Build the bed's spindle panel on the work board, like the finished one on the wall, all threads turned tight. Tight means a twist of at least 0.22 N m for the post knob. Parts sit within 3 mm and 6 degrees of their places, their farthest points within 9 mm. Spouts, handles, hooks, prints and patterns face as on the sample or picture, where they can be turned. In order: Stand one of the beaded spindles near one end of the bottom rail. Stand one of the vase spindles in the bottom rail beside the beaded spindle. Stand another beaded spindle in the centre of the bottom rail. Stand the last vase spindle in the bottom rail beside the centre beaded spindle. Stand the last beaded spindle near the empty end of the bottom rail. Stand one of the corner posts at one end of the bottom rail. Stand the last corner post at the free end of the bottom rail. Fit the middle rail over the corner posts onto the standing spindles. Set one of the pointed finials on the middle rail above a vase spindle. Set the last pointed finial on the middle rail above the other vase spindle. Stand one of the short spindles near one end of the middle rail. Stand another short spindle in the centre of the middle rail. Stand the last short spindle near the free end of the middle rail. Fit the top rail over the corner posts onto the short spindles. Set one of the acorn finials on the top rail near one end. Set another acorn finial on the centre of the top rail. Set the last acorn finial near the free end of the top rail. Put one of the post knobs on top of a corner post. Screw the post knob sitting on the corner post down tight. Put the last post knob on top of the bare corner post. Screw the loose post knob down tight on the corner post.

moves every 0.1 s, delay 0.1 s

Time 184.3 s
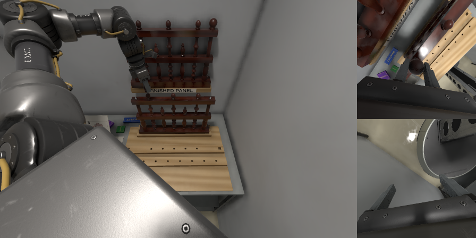C551 R550752175499600502423498564110e557629136 L468617395514599504548497412034e410535358 E539550

L562500499500484499500
L561500499500485499500
L561500499500485499500
L560500500500485500500e556492511
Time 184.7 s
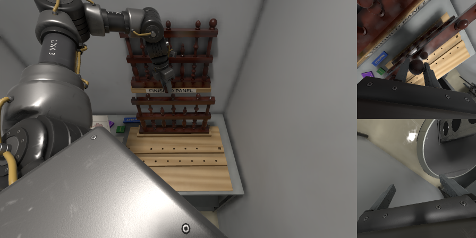C551 R550752175499600502423498564110e557629136 L493617394513599507565496424034e430532365 E539550

L560500500500485500500e558493508
L561499499501484500500e559496505
L562499498501484499500e560499502
L561500499500485499500
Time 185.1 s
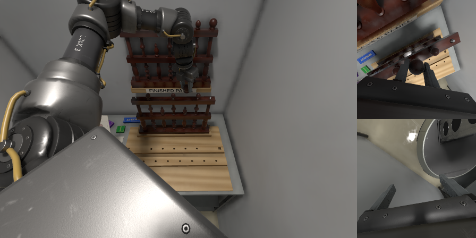C551 R550752175499600502423498564110e557629136 L517617394511599510580497440034e454530367 E539550

L560500499500485500500
L554504499500486500500
L546507499501488500500
L529514500501493500500
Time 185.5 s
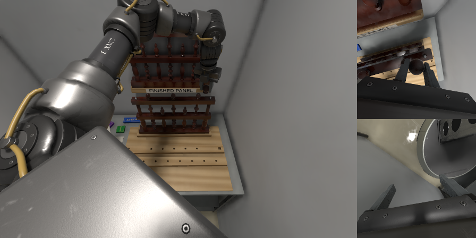C551 R550752175499600502423498564110e557629136 L538619393509599512590497457034e477533365 E539550

L515517500500496499500
L503513501500499499500
L499505501
hold
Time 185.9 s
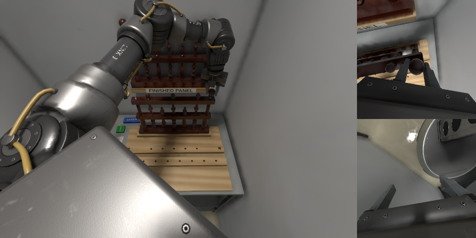C551 R550752175499600502423498564110e557629135 L542623393509599512591496459034e481537364 E539550

hold
hold
hold
L500501500
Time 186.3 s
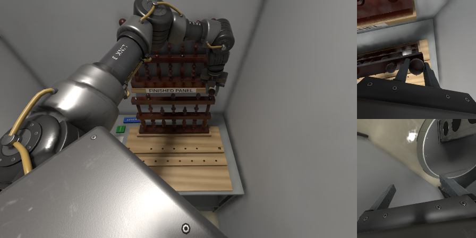C551 R550752175499600502423498564110e557629136 L542623393509599512591496459034e481537364 E539550

L500502500
L500504499
L500506499
L500507499
